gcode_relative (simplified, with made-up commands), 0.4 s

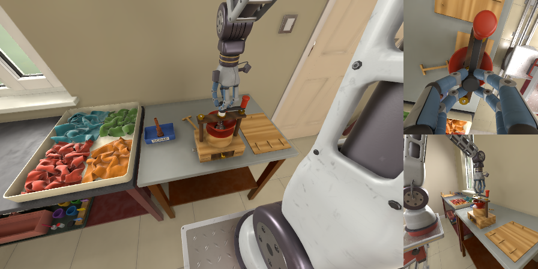R 730 -2 270, 0 0 -100, -97 -25 0, 9, tips 20 -12 146, 18 13 146, -18 13 146, -18 -14 146. Camera 304 174 583, 67 -14 -73, -21 -98 0

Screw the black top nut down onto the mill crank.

G91 G1 X0.0 Y0.0 Z0.0 A0.0 B0.0 C39.1 S28.2
M100 (thumb) -0.9 -10.1 -0.1
M100 (index) 0.0 10.5 0.4
M100 (middle) 0.0 9.8 0.0
M100 (ring) 0.0 -9.4 0.2
